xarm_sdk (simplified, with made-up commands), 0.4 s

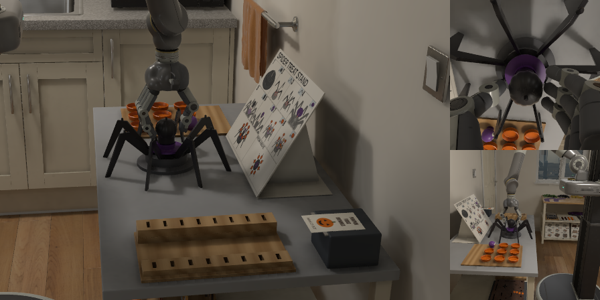R 516 10 111, 0 1 -100, -100 -3 0, 63, tips 0 -44 176, 30 42 178, 0 42 178, -30 41 178. Base. Camera 263 -1825 781, 20 91 -37, 98 -21 3
arm.set_servo_cartesian([515.7, 9.7, 110.8, 179.8, 0.4, -88.0])
arm.set_gripper_position(350)
arm.move_thumb(0.0, -43.7, 176.1)
arm.move_index(30.3, 41.7, 177.8)
arm.move_middle(0.0, 42.3, 178.0)
arm.move_ring(-30.3, 41.4, 177.8)
base.move(0.0, 0.0, 0.0)

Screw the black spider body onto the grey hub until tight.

arm.set_servo_cartesian([515.7, 9.7, 110.7, 179.8, 0.4, -86.4])
arm.set_gripper_position(289)
arm.move_thumb(0.0, -38.7, 176.1)
arm.move_index(30.3, 36.7, 177.8)
arm.move_middle(0.0, 37.3, 178.0)
arm.move_ring(-30.3, 36.4, 177.8)
base.move(0.2, 0.0, 0.0)
